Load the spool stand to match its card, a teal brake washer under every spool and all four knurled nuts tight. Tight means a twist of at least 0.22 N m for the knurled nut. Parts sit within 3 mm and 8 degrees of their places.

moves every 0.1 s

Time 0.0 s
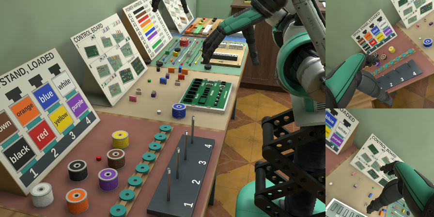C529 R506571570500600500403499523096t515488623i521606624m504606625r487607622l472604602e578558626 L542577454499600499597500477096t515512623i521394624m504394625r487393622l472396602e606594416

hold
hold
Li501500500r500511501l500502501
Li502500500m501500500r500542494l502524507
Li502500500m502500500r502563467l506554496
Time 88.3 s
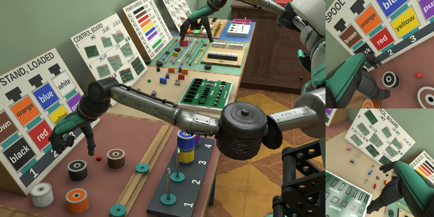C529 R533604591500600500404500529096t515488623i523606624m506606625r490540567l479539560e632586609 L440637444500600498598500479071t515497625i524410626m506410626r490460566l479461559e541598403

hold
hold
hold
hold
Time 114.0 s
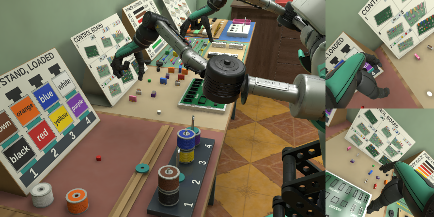C529 R533604591500600500404500529096t515488623i523606624m506606625r490540567l479539560e632586609 L471616526499600497593500462061t515491624i523416625m506416625r490460566l478460559e537587445

L499499498501500501500
L499500499
B500496500
B501490500
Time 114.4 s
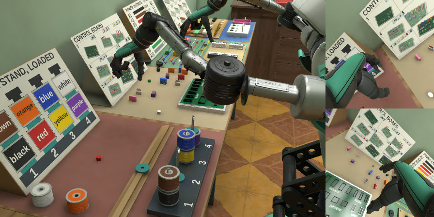C529 R533603591500600500404500529096t515488623i523606624m506606625r490540567l479539560e633586610 L471616526498600498593501462061t515491624i523416625m506416625r490460566l478460559e537587445

B502482500
B503475500
B504468500
B505462500
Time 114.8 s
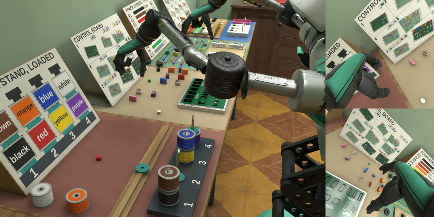C529 R535603601500600500404500530096t515488623i523606624m506606625r490540567l479539560e634586620 L472616536498600498593501462061t515491624i523416625m506416625r490460566l478460559e539587455

B505456500
B506450500
B506445499
B507441499
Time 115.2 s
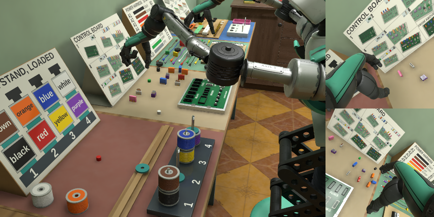C529 R539603622500600500404500530096t515488623i523606624m506606625r490540567l479539560e638586641 L476616557498600499593501462061t515491624i523416625m506416625r490460566l478460559e542587476

B507437500
B508434500
B508432500
B508431499
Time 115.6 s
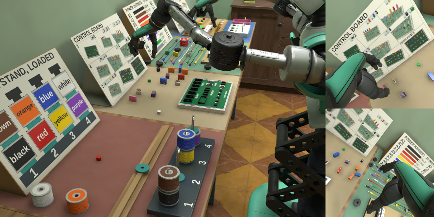C529 R544604650500600500404500530096t515488623i523606624m506606625r490540567l479539560e643586669 L481616585498600498593501462061t515491624i523416625m506416625r490460566l478460559e547587504

B508431499
B508432500
B508433500
B508435500
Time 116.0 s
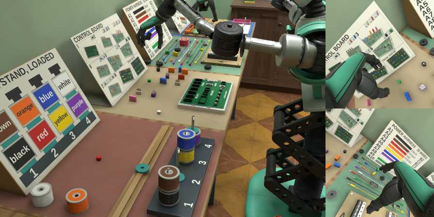C529 R550604680500600500405500530096t515488623i523606624m506606625r490540567l479539560e649586698 L487616614498600498593501462061t515491624i523416625m506416625r490460566l478460559e553587533

B507438499
B507442499
B506446500
B506451500
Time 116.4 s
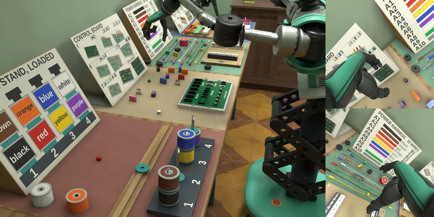C529 R555604705500600500405500530096t515488623i523606624m506606625r490540567l479539560e654586723 L492616640498600498592501462061t515491624i523416625m506416625r490460566l478460559e557587559

B505457500
B504463500
B503469500
B503476500
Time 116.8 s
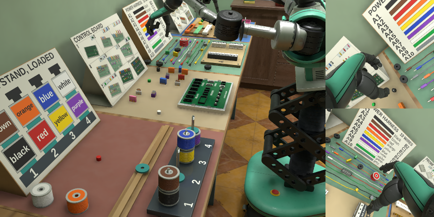C529 R558604721500600500405500530096t515488623i523606624m506606625r490540567l479539560e657586739 L495616656498600498592501462061t515491624i523416625m506416625r490460566l478460559e561587575

B502484500
B501492500
hold
hold
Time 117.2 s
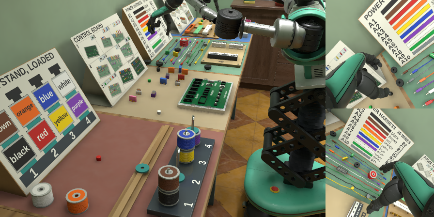C529 R558604726500600500405500530096t515488623i523606624m506606625r490540567l479539560e658586744 L495616660498600498592501462061t515491624i523416625m506416625r490460566l478460559e561587579

hold
hold
hold
hold
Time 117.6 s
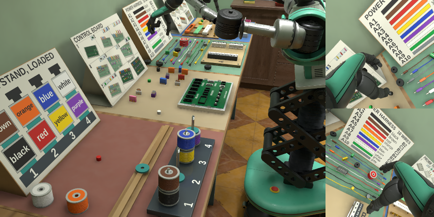C529 R559604726500600500405500530096t515488623i523606624m506606625r490540567l479539560e658586743 L495616660498600498592501462061t515491624i523416625m506416625r490460566l478460559e561587579

hold
L500511500500499500500t500497500i500502500m500502500
L500525501500497500500t500495500
L499537501500496500500t500498500
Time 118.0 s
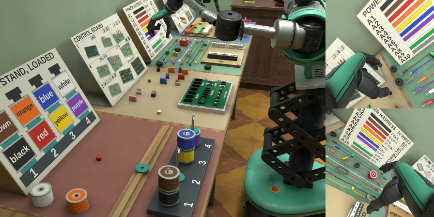C529 R559604725500600500405500530096t515488623i523606624m506606625r490540567l479539560e658586743 L495621660498600498593501464057t515489624i523417625m506417625r490460566l478460559e561589579

L499543501500495500500t500497500i500502500m500502500
L499543501500495500500t500501500i500501500m500501500
L500536501500496500500t500501500
L500521500t500501500e500506501
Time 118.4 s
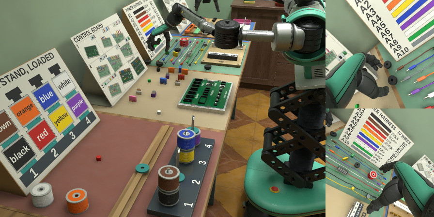C529 R558604725500600500405500530096t515488623i523606624m506606625r490540567l479539560e658586743 L495639661498600498595501470055t515488624i523418625m506418625r490460566l478460559e561597579

hold
hold
L501499500
hold
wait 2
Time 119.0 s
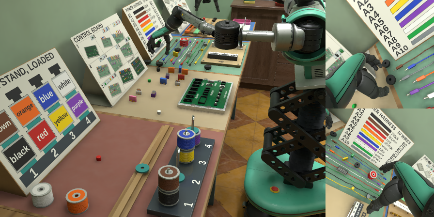C529 R558604725500600500405500530096t515488623i523606624m506606625r490540567l479539560e658586743 L495640661498600498596501471055t515488624i523418625m506418625r490460566l478460559e561597579

hold
hold
R493508505500502500500t500505501i500491501m500494500 L501510501t500495500i500505500m500505500
R485518510500505500500t500511501i500486501m500489500 L501522502
R477528514500508500500t500511501i500488500m500488500 L500530501t500495500i500505500m500505500
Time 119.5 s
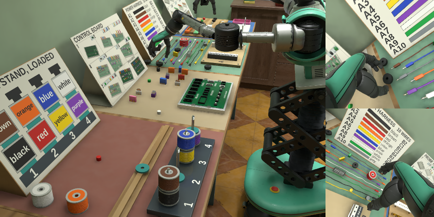C529 R554609728500600500406500535085t515496624i523594625m506598625r490540567l479539560e656587743 L495646661498600498596501470047t515484624i523423625m506423625r490460566l478460559e561600580

R473533517501509500500t500506500i501496500m500495500 L499529500500499501500t500496500i500505500m500505500
R471536519501510500500t500505500i501498500m500495500 L500523499t500496500i500505500m500505500
R471536520501511501500i500497500m500498500r500500499l500500499 L500514500500500500500t500496500i500505500m500505500
R470536520501511501500t500508501i500495500m500496500r500500498l500501498 L500506500t500496500i500505500m501505500
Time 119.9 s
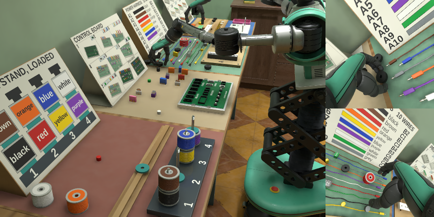C529 R542624737500600500413500548073t515502624i524589625m506592625r490540566l479539559e647590742 L495655661498600498596501471036t515480624i523429625m506429625r490460566l478460559e562604580

R470536519501510501500t500502500i500499500m500499500r500500499l500501500 Lt500496500i500505500m501505500
R473534517501509501500i500502500m500499500l500500501 Lt500496500i500505500m500505500
R478528515501508500500r500500501 Lt500495500i500505500m500505500
R487516509501505500500t500499500 Lt499500500i500502500m499500500
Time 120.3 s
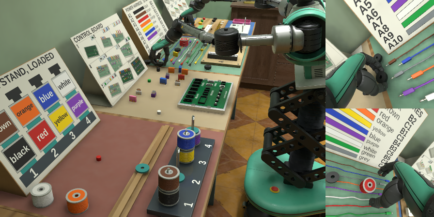C529 R531637744501600501419501559071t515504624i524590625m506591625r490540566l479539560e637593738 L495655661498600498596501471029t515477625i523434626m506433626r490460566l478460559e562604580

Lt500495499i500502499m500502499
Lt501489498i500503499m500504498r500500497l501500498
R501499500500500501500 L501497500t501485497i499505499m500506498
R500499500 L500486500t501487497i499506499r500500497l501499497
